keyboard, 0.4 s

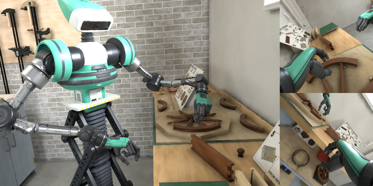R -69 490 845, 40 91 -10, 91 -39 14, 26, tips 15 26 124, 24 67 125, 6 67 125, -10 40 66, -21 39 60. L 259 404 1054, -25 96 -14, -2 14 99, 36, tips 15 -23 125, 24 -74 125, 6 -73 125, -10 -41 61, -22 -40 55. Base. Camera 1344, -2 23 97, 100 7 0

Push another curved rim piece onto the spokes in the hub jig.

R> x1 L> a9 r30 w77 k5 q14 j1 x2 index 0 2 0 middle 0 1 0 ring 0 0 1 little 0 0 1
